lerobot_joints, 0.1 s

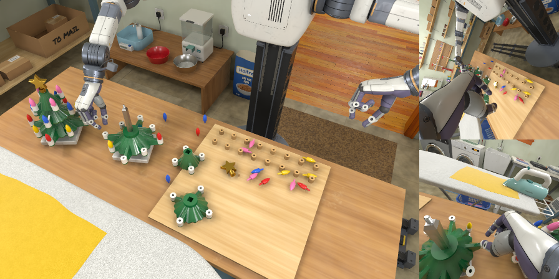R joints 71 62 -84 84 -107 37 -135, 652 -351 115, 6 34 -94, 98 -17 0, 2, tips 15 34 124, 16 59 125, 6 44 74, -10 40 66, -22 39 59. L joints 99 82 -88 96 132 -86 -100, 459 380 303, 32 -13 -94, 35 94 -1, 11, tips 15 -29 125, 15 -65 126, 6 -43 74, -10 -40 66, -22 -39 60. Torso joints 719. Base. Camera 1127 301 843, -59 -31 -74, -46 89 0
{"right_j1.pos": 70.7, "right_j2.pos": 61.8, "right_j3.pos": -84.1, "right_j4.pos": 84.1, "right_j5.pos": -107.0, "right_j6.pos": 37.4, "right_j7.pos": -135.4, "right_grip.pos": 2, "right_thumb_x.pos": 15.5, "right_thumb_y.pos": 34.1, "right_thumb_z.pos": 124.0, "right_index_x.pos": 16.0, "right_index_y.pos": 58.9, "right_index_z.pos": 124.9, "right_middle_x.pos": 6.3, "right_middle_y.pos": 43.8, "right_middle_z.pos": 74.2, "right_ring_x.pos": -9.9, "right_ring_y.pos": 40.4, "right_ring_z.pos": 66.3, "right_little_x.pos": -21.6, "right_little_y.pos": 39.1, "right_little_z.pos": 59.4, "left_j1.pos": 98.5, "left_j2.pos": 81.8, "left_j3.pos": -87.6, "left_j4.pos": 96.1, "left_j5.pos": 132.2, "left_j6.pos": -86.1, "left_j7.pos": -100.3, "left_grip.pos": 11, "left_thumb_x.pos": 15.2, "left_thumb_y.pos": -28.6, "left_thumb_z.pos": 124.8, "left_index_x.pos": 15.1, "left_index_y.pos": -65.0, "left_index_z.pos": 125.7, "left_middle_x.pos": 6.4, "left_middle_y.pos": -43.4, "left_middle_z.pos": 74.1, "left_ring_x.pos": -9.7, "left_ring_y.pos": -39.9, "left_ring_z.pos": 65.7, "left_little_x.pos": -21.6, "left_little_y.pos": -38.7, "left_little_z.pos": 59.5, "t1.pos": 719.3, "forward.pos": 0.0, "left.pos": 0.0, "turn_left.pos": 0.0}

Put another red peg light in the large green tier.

{"right_j1.pos": 69.9, "right_j2.pos": 61.3, "right_j3.pos": -84.4, "right_j4.pos": 83.9, "right_j5.pos": -109.2, "right_j6.pos": 36.6, "right_j7.pos": -133.5, "right_grip.pos": 3, "right_thumb_x.pos": 15.5, "right_thumb_y.pos": 33.9, "right_thumb_z.pos": 124.0, "right_index_x.pos": 16.0, "right_index_y.pos": 59.2, "right_index_z.pos": 124.9, "right_middle_x.pos": 5.9, "right_middle_y.pos": 43.7, "right_middle_z.pos": 74.4, "right_ring_x.pos": -10.0, "right_ring_y.pos": 40.4, "right_ring_z.pos": 66.4, "right_little_x.pos": -20.9, "right_little_y.pos": 39.1, "right_little_z.pos": 59.4, "left_j1.pos": 98.5, "left_j2.pos": 81.8, "left_j3.pos": -87.7, "left_j4.pos": 96.1, "left_j5.pos": 132.2, "left_j6.pos": -86.1, "left_j7.pos": -100.4, "left_grip.pos": 11, "left_thumb_x.pos": 15.2, "left_thumb_y.pos": -27.9, "left_thumb_z.pos": 124.9, "left_index_x.pos": 14.5, "left_index_y.pos": -64.5, "left_index_z.pos": 125.7, "left_middle_x.pos": 6.4, "left_middle_y.pos": -43.5, "left_middle_z.pos": 74.2, "left_ring_x.pos": -9.8, "left_ring_y.pos": -39.9, "left_ring_z.pos": 65.7, "left_little_x.pos": -21.4, "left_little_y.pos": -38.6, "left_little_z.pos": 59.6, "t1.pos": 719.4, "forward.pos": 0.0, "left.pos": -0.1, "turn_left.pos": 0.0}
